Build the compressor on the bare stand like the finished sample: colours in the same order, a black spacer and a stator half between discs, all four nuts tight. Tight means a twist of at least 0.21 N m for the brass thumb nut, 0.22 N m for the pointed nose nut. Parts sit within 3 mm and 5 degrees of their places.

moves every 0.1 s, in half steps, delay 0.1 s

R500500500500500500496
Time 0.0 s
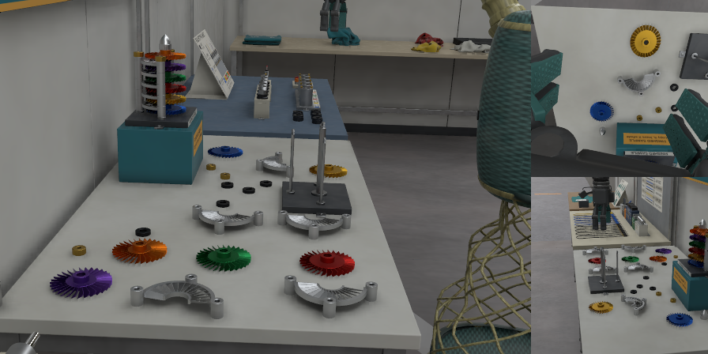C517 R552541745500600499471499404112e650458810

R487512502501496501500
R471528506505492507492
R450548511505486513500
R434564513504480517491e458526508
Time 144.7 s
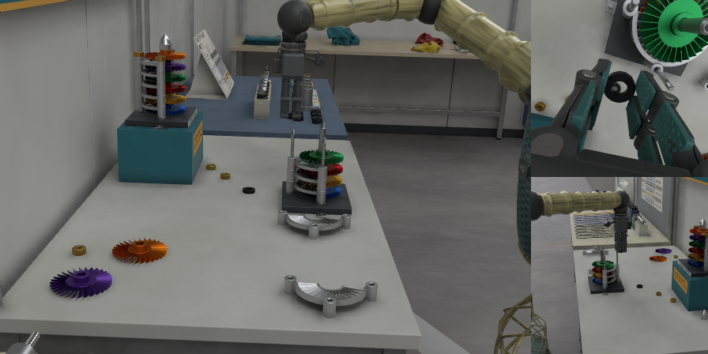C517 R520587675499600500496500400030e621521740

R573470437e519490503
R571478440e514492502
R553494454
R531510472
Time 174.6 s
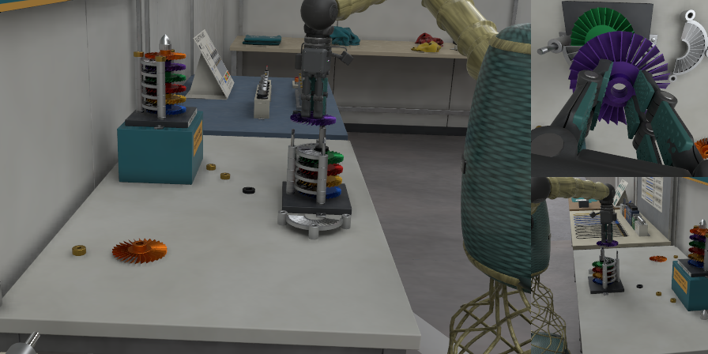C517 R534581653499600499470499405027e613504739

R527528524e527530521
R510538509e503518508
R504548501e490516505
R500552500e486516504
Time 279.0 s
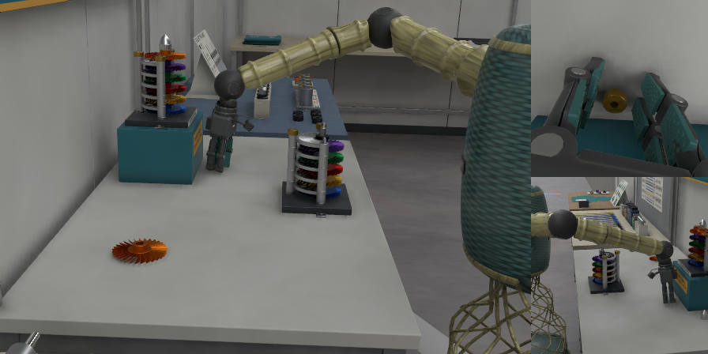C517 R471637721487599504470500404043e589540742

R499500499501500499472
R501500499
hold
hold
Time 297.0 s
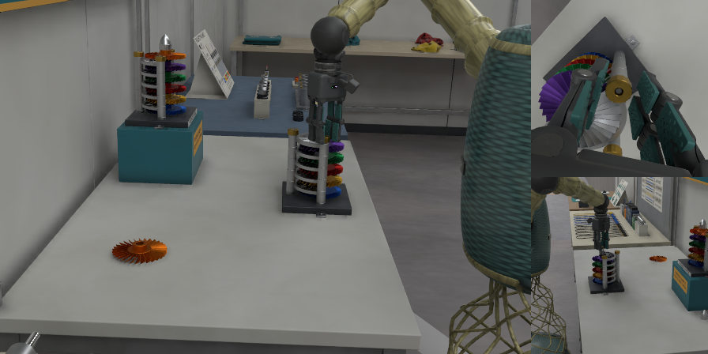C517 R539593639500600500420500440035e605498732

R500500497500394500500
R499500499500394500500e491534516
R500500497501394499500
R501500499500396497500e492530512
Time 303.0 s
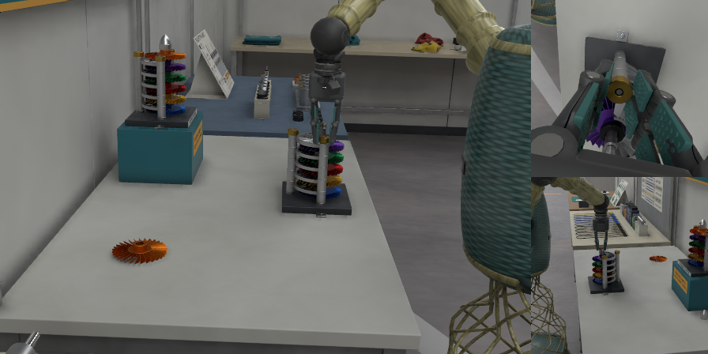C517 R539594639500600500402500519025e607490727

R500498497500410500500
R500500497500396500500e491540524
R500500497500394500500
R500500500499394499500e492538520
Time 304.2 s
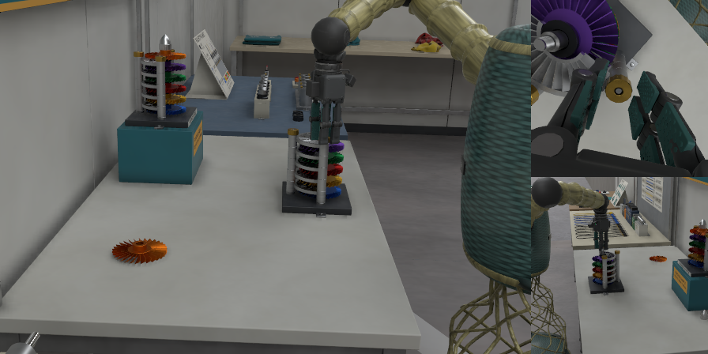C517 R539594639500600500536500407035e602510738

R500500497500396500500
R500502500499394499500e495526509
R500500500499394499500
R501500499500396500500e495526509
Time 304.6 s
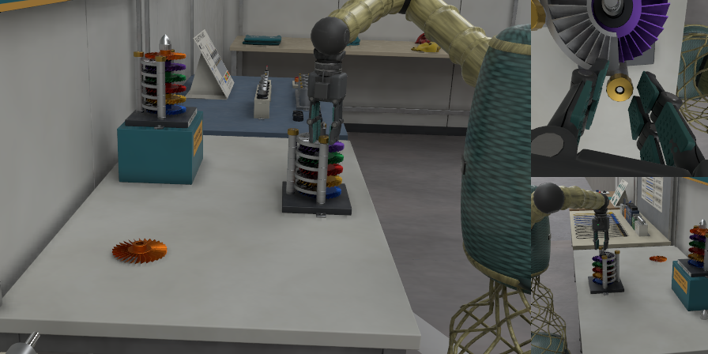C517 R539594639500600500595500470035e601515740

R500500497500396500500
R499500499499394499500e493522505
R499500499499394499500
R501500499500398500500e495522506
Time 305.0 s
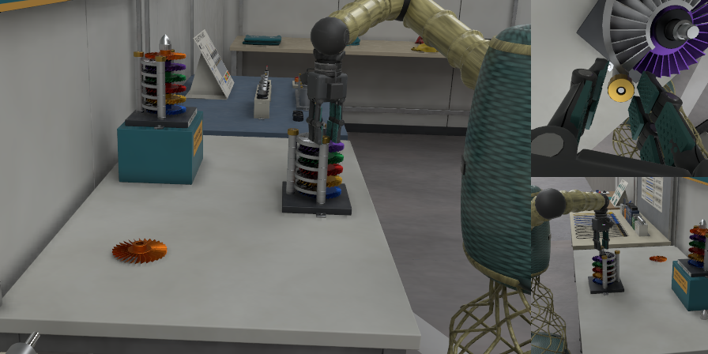C517 R539594639500600500588500547035e600520741

R501500499500398500500
R500500500500400500500
R500500500500400500500e498520509
R501500499499400499500
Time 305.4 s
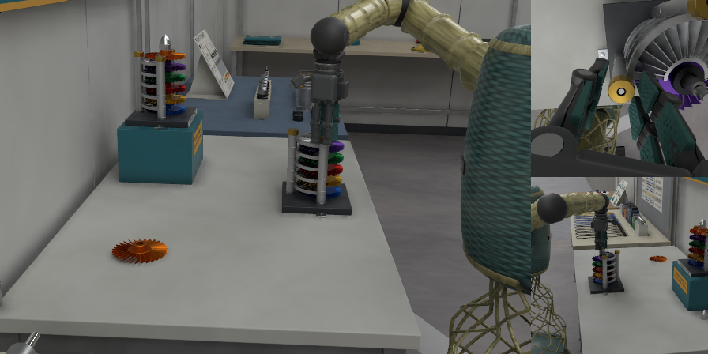C517 R539594639500600500539500592035e599524742

R499500499499400499500
R499500499500404500500e494518503
R501500499500416500500
R501500499500442500479
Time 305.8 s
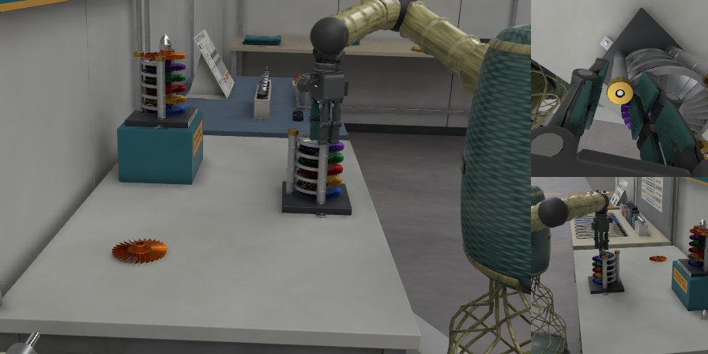C517 R539594640500600500466500594035e598528743

R500500500500486500500
R500500497500530500500
R501498496500568500500e501492499
R501498496500592500500
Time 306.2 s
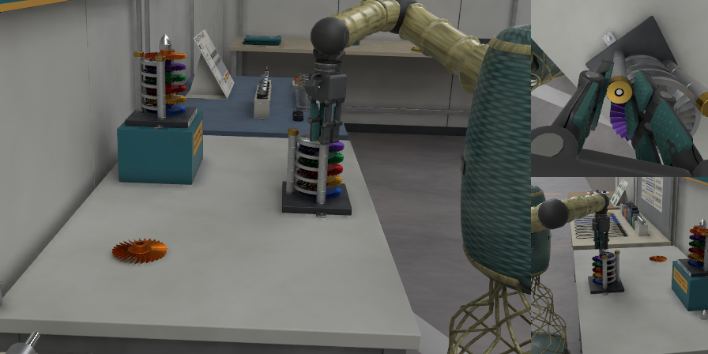C517 R539594640500600500445500583026e598528743

R501498496500602500500e503486497
R501498496500604500500
R501498496500602500500
R501498496501604501500e503482494
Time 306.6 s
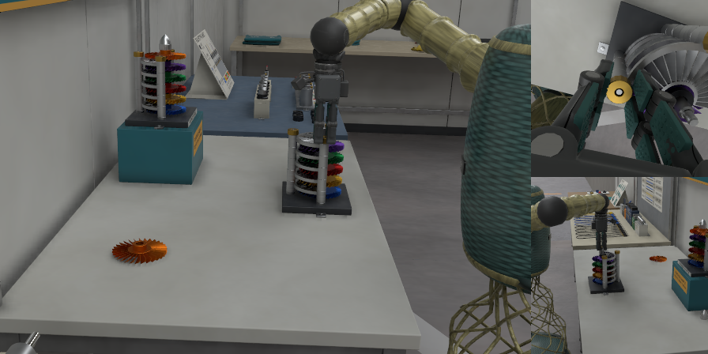C517 R539594640500600500503500600025e599526743

R501498496501604501500
R500498494500606500500e503482494
R500498494500608500500
R500498494500608500500e504480496
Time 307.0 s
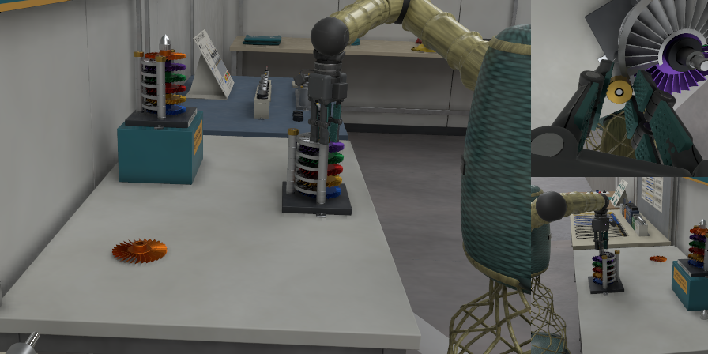C517 R539594640500600500572500570025e600522742

R500498494500608500500
R500498494501608501500e504478496
R500500494501608501500
R498500496500608503500
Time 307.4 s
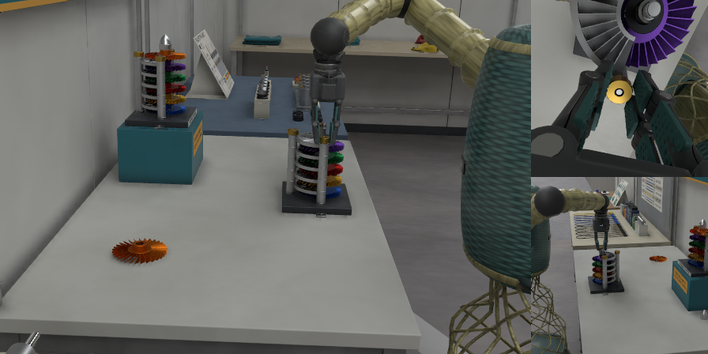C517 R539594640500600500599500487025e601517740

R498500496500608503500e507476493
R498498496500608500500
R498498496500608500500e505476491
R500498497501608501500
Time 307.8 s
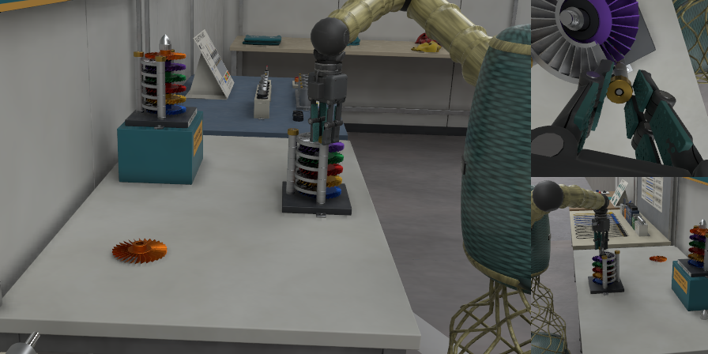C517 R539594640500600500560500420025e602512738

R500498497501608501500e507474490
R500498497501608501500
R500498497501606501500e505470486
R500498497501608501500
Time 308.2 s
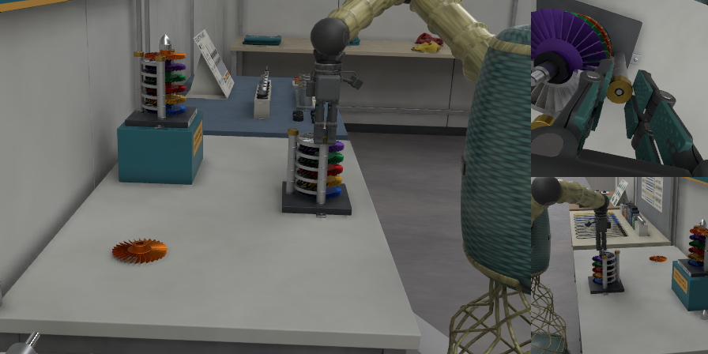C517 R539594640500600500495500400025e603506736

R499498499501606501500e505466483
R499498499501606501500
R499498499501606501500e508466480
R499498499501606501500
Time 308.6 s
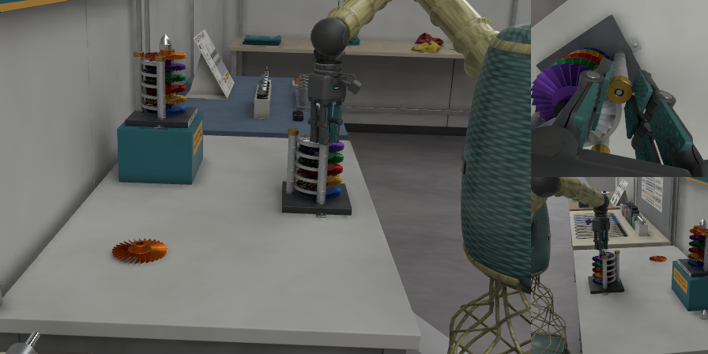C517 R539594639500600500418500442025e605499732

R500498500500596500500e507466477
R500498500500580500500e505472483
R500498500501554501500
R500498500501524501500
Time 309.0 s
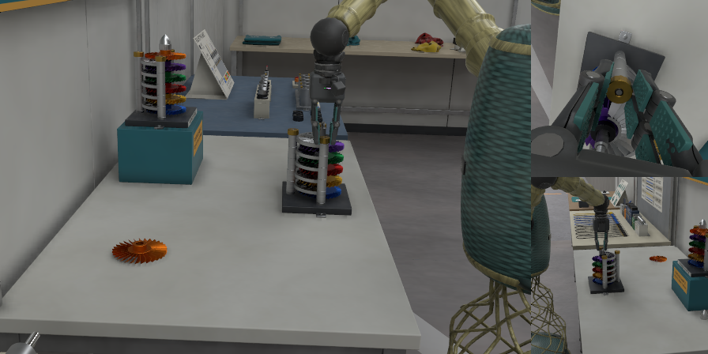C517 R539594639500600500400500510025e606492728

hold
hold
R500498500500486500510e497510506
R501498499500468500500
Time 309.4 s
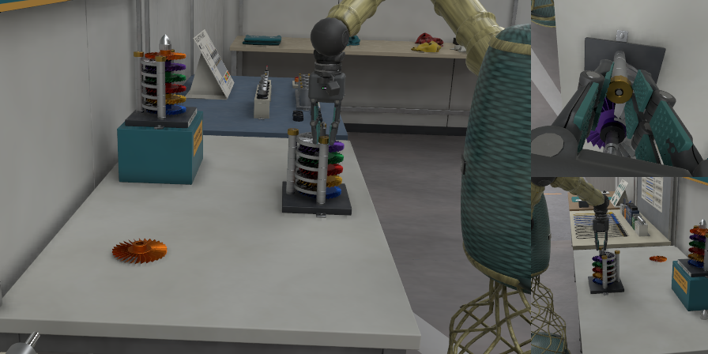C517 R539594639500600500402500520025e606490727

R501498499500436500500e495526514
R500500497500408500500
R499502499500398500500e491538522
R500500500500396500500
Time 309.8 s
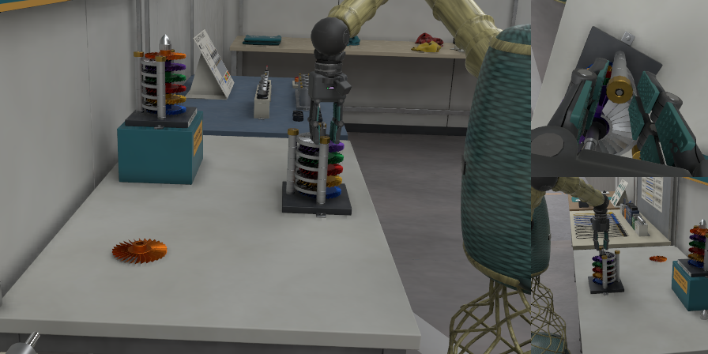C517 R539594639500600500403500475035e606495730

R500500500500394500500e491538519
R500500497500394497500
R501502499500394497500e491534516
R500500497500396500500
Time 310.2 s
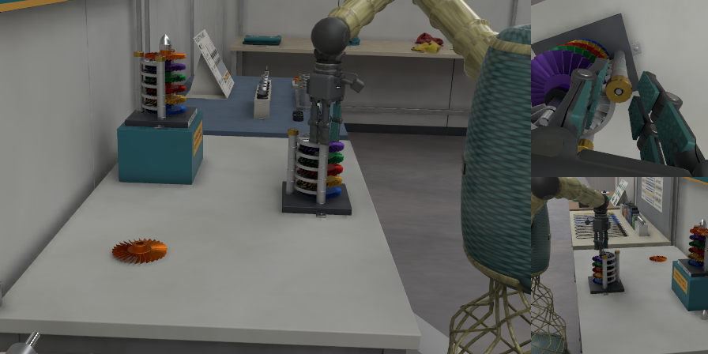C517 R539594639500600500441500419035e604503734

R500500500500394500500e494532516
R500500500500394500500
R500502500499396499500e494530513
R500500497499394499500
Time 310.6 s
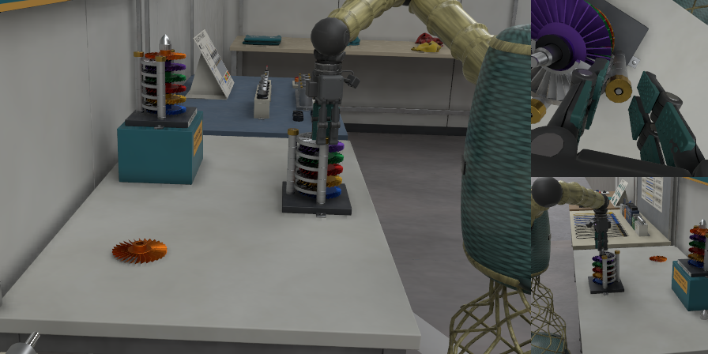C517 R539594640500600500526500404035e602509737

R500500497500394500500e493526510
R501500499500394500500
R500500500500394500500e495526509
R500500500500394500500
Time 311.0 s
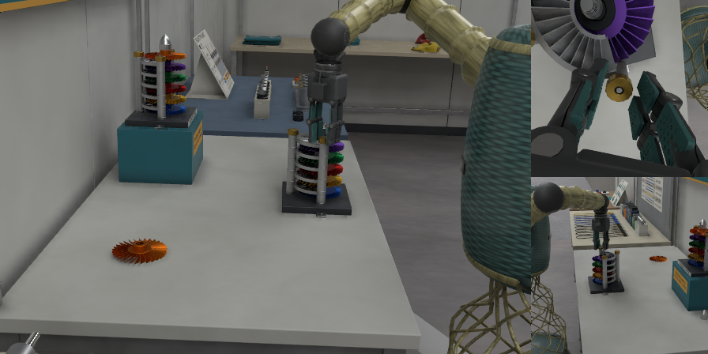C517 R539594639500600500587500451035e601515739

R500500497499394499500e493524507
R500500497499394499500
R500500500500394500500e495524506
R500498500500396500500
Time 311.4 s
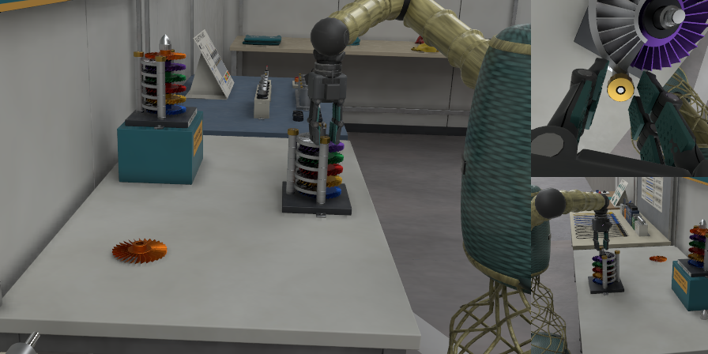C517 R539594639500600500598500519035e600520741

R500500500500398500500
R500500497500398500500e495520506
R501500499500398500500
R500500500499398499500
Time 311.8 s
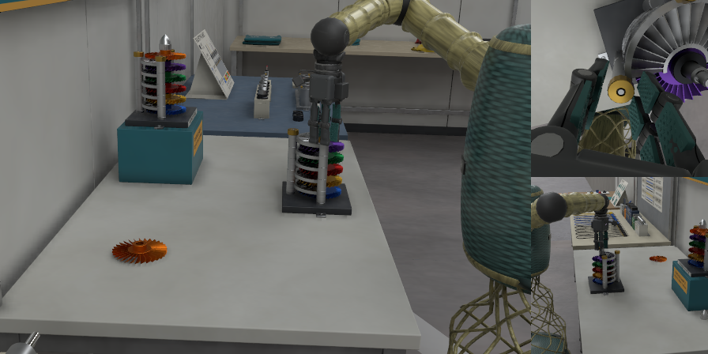C517 R539594639500600500556500583035e599524742

R500500500499400499500e496520504
R500498497500400500500
R500500497500404500500e494516503
R500500497500416500500
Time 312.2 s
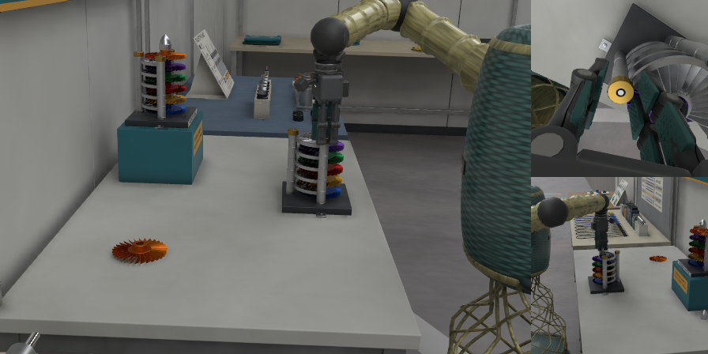C517 R539594640500600500474500596035e598527743

R500500500500442500479
R500500500500486500500
R500500500500530500500e500500500
R500500497500570500500
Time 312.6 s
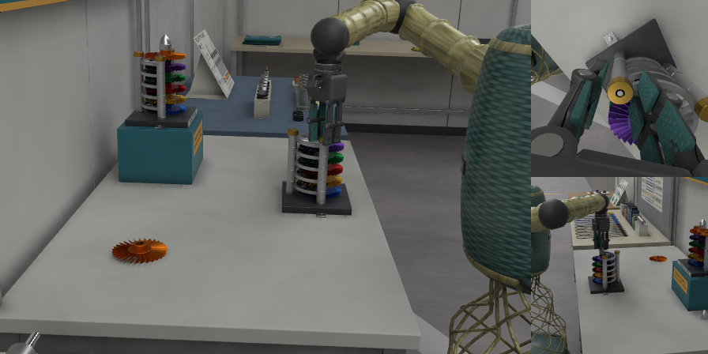C517 R539594640500600500438500578035e598529743

R499500499500594500500e503488497
R500500500501600501500
R501498496500602500500e504484496
R501500496500602500500
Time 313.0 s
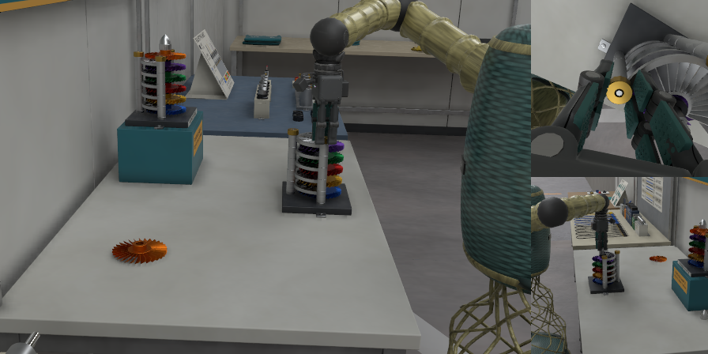C517 R539594640500600500495500600025e598526743

R501498496500602500500e503482494
R501500496500602500500
R501500496500602500500e503484494
R501500496500602500500
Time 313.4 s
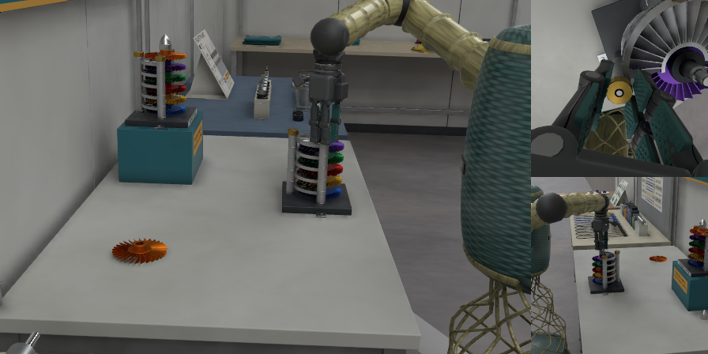C517 R539594640500600500559500581025e600522742

R501500496500602500500e503482494
R500500494500602500500
R500500494500602500500e503480494
R500500494500604500500
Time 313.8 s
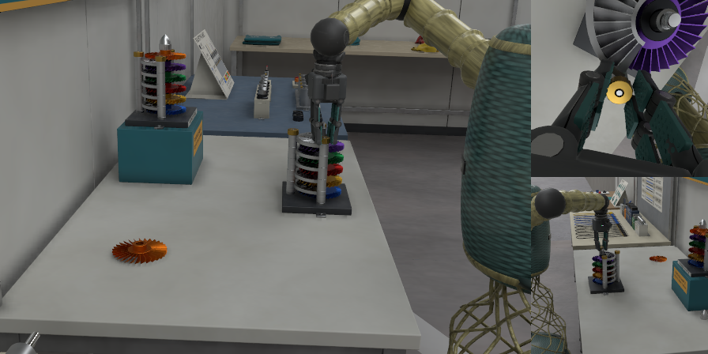C517 R539594640500600500600500508025e600518741

R500500494501602501500e502478491
R500500494501602501500
R498500496500602503500e507480493
R498500496500602503500
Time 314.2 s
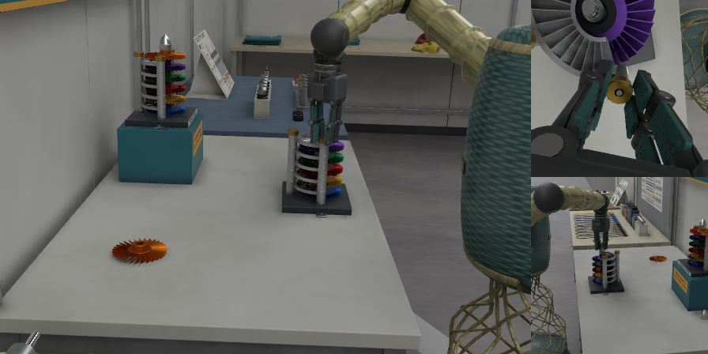C517 R539594640500600501583500444025e601513739

R498498496499602501500e505478491
R498498496500604500500
R498498496501606501500e504474490
R500498497501592501500
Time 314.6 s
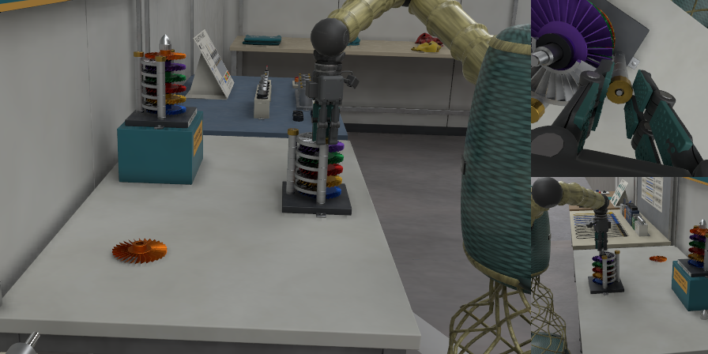C517 R539594640500600500510500400025e603508737

R500498497500572500500
R499498499500562500500e504480490
R499498499501558501500
R499498499501546501500
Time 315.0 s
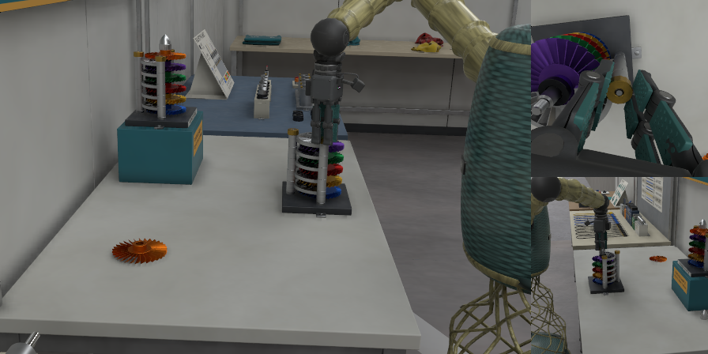C517 R539594640500600500453500412025e604504735

R499498499500532500500e501492496
R499498499500524500500
R500500500500492500500
hold
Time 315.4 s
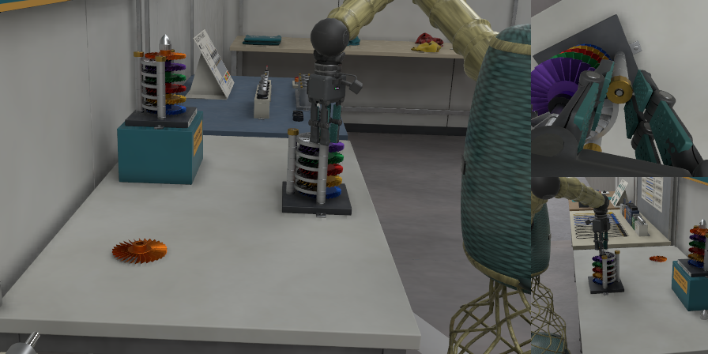C517 R539594640500600500431500428025e604501734

hold
hold
hold
R501500499500516500500
R500500500500534500500
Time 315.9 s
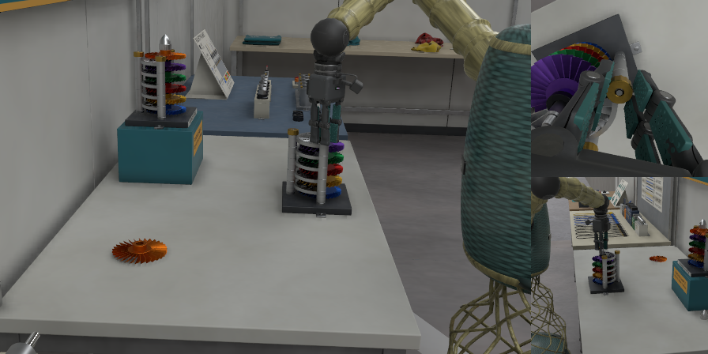C517 R539594640500600500436500423025e604502734

R500500500500544500500
R500500500500542500500e502488491
R500500500501526501500
hold
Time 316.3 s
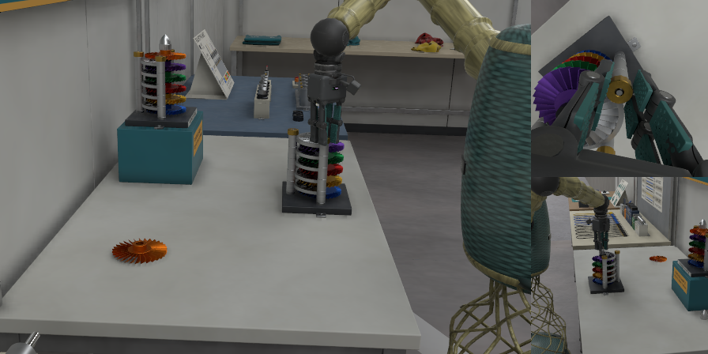C517 R539594640500600500418500443025e605499732

R501500499500504500500
hold
R501500499500504500516
hold
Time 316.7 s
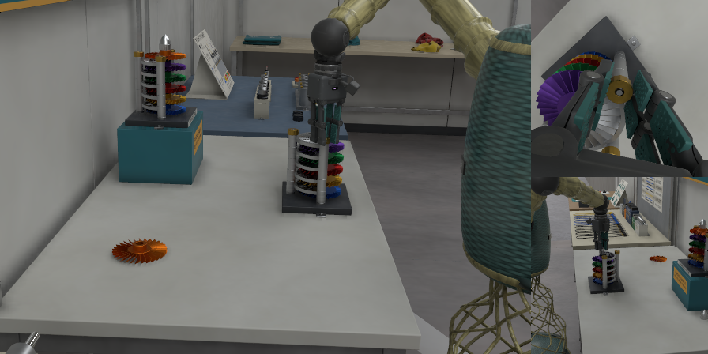C517 R539594640500600500416500446025e605498732

R500498500
hold
hold
hold
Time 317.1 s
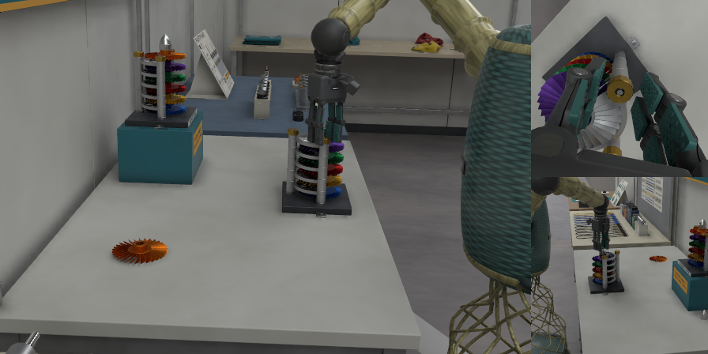C517 R539594640500600500415500447041e605498732

R497476494
R490452491e504486493
R468442476e485476478
R444450460e458468457
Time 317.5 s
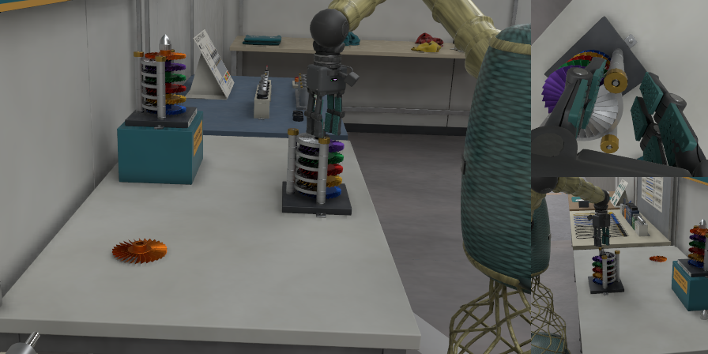C517 R538589639500600500415500447041e606496731

R425478448e432470441
R418506442500502500500e415480436
R416522440e409488434
R416526440500502500503e410496432
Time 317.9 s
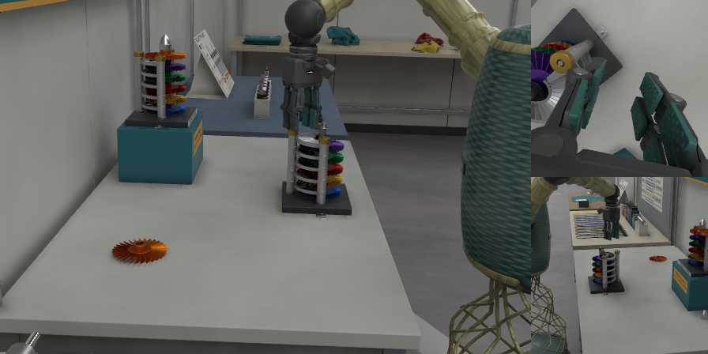C517 R521584627501600500415501448041e592490720

R416526440e416502435
R416524440500502503500e419508435
R416524440e425510434
R416526440499502501500e426516433
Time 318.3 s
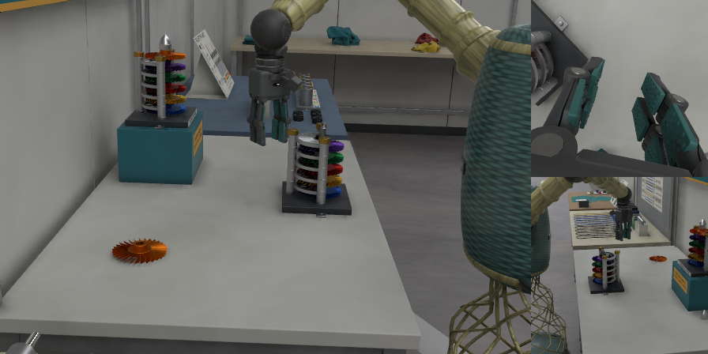C517 R505589616501600501414501449044e573490705

R416526440e429520433
R415526442e432524433
R415526442500502503500e434526432
R416526440e437530429
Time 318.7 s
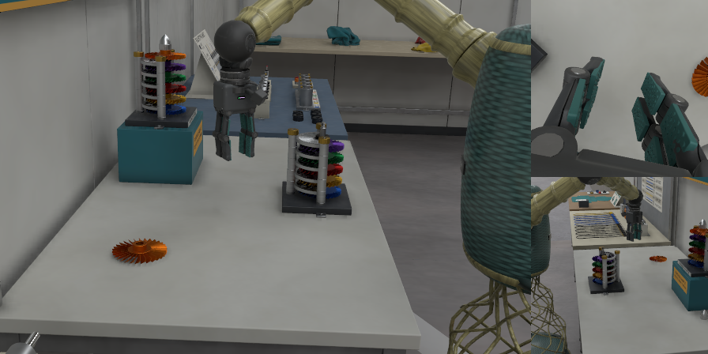C517 R484595602502600500413502450044e557494690

R416526440e441532431
R415526442499502504500e443536429
R415524442e447538428
R416526440500502503500e448544423
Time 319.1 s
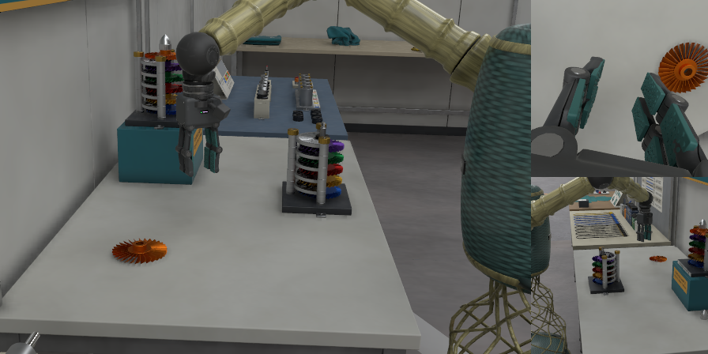C517 R466600589501600500413501451044e543502674

R416528440e449548422
R417532443500502503503e452552422
R425548448
R436566455
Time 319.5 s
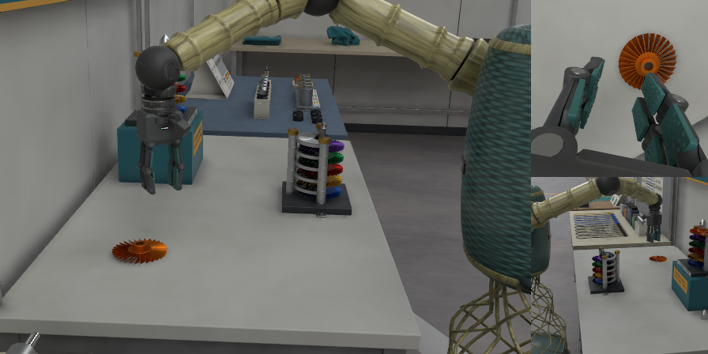C517 R448606577501600500412501452044e532512657

R455582470e468564452
R472590483500502503503e475562472
R487578496e484546488
R496554499
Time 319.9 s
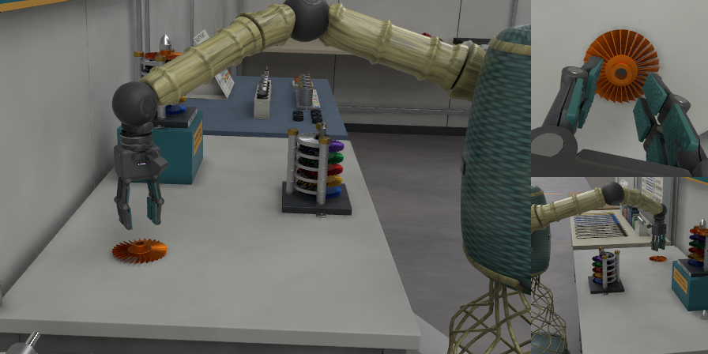C517 R439624571501600501412501453047e525526645

R500528500
hold
hold
hold
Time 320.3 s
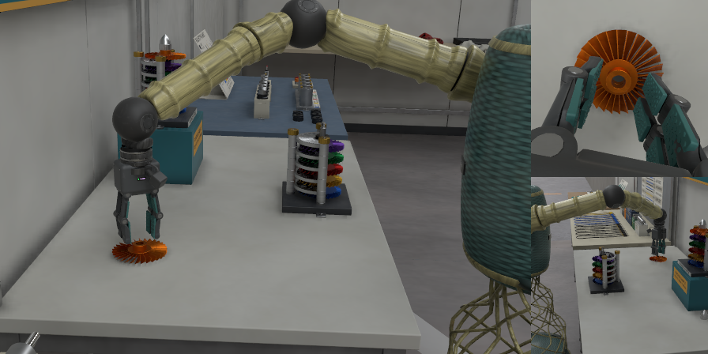C517 R439629570500600501412500453047e524530644

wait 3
R501500501
hold
hold
R500500500
hold
R500506500
R501518499
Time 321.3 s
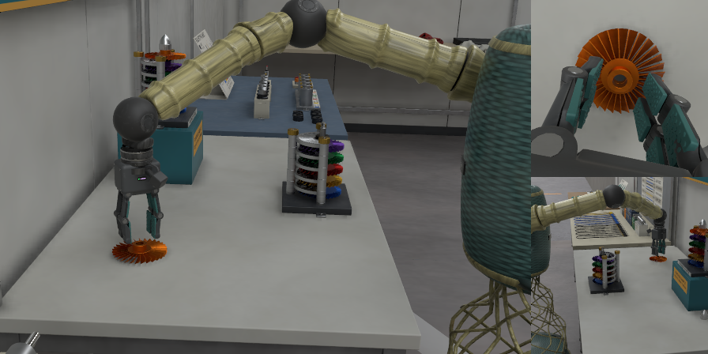C517 R439629571500600501412500453047e524530645

R501526499
R500526497
R499516499
R500506500
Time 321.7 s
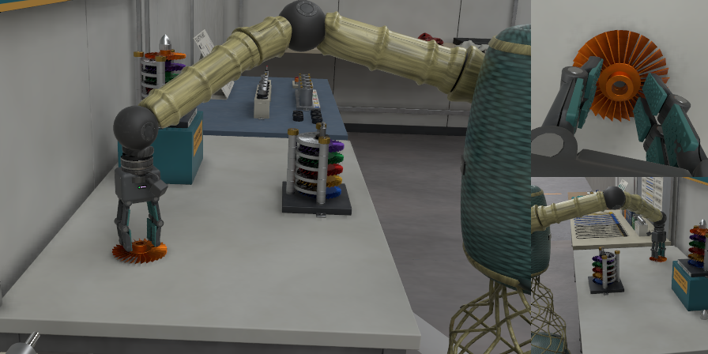C517 R439634571500600501412500453047e523532644

hold
R503500500499500499460
R501500499499500499460
R500500500500500500460
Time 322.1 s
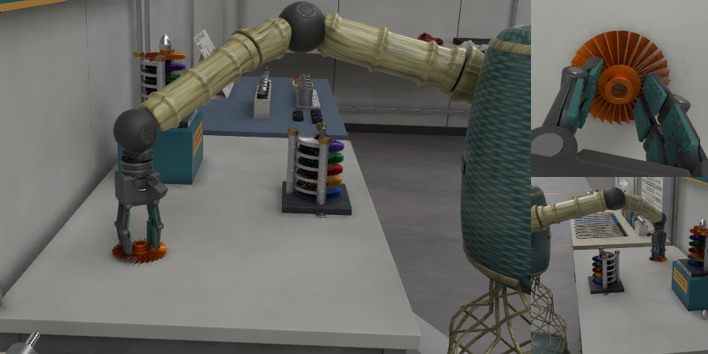C517 R439635571500600500412500453043e523532644

R500500500500500500474
hold
hold
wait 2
R506476505e505486513
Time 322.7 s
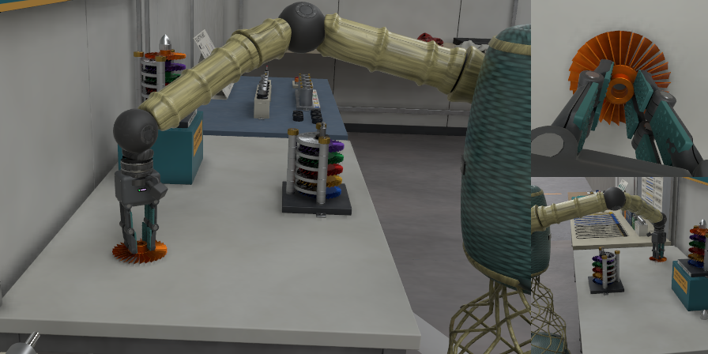C517 R439635571500600500412500453026e523533644

R516452515e513468528
R539442535e524448551
R561448552e533438571
R570452563e539436582
